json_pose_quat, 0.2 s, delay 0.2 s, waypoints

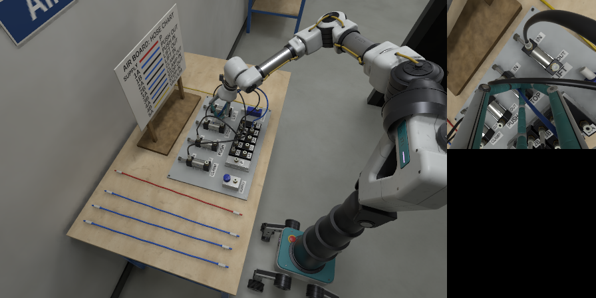R 604 -343 929, 26 3 -96, -95 -16 -26, 0, tips 0 -8 200, 3 1 200, -6 5 200. Base. Camera 330 417 1841, 18 -53 -83, -95 -31 -1
{"arm": {"position": [0.604, -0.343, 0.929], "rotation": [0.095, -0.756, 0.641, -0.092], "gripper": 0.000, "thumb": [0.000, -0.008, 0.200], "index": [0.003, 0.001, 0.200], "middle": [-0.006, 0.005, 0.200]}, "base": [0.000, 0.000, 0.000]}

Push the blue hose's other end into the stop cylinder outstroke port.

{"arm": {"position": [0.604, -0.342, 0.929], "rotation": [0.091, -0.753, 0.645, -0.091], "gripper": 0.020, "thumb": [0.000, -0.018, 0.199], "index": [0.015, 0.008, 0.200], "middle": [-0.014, 0.008, 0.199]}}
